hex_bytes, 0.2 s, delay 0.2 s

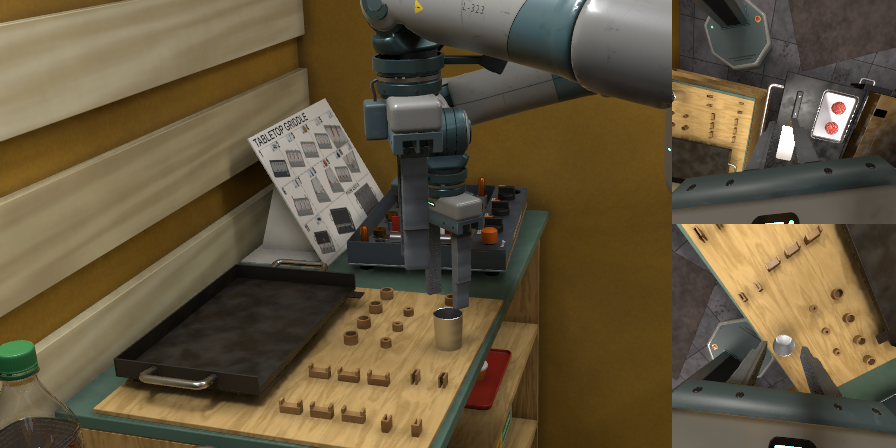R 141 568 1362, 0 100 0, -48 0 88, 62. L 62 329 906, 0 100 0, 3 0 -100, 28. Base. Camera 1528, -2 31 95, 100 6 0

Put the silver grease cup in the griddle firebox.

7FE7FF8E3800800800843800800800800800800C8D800800800
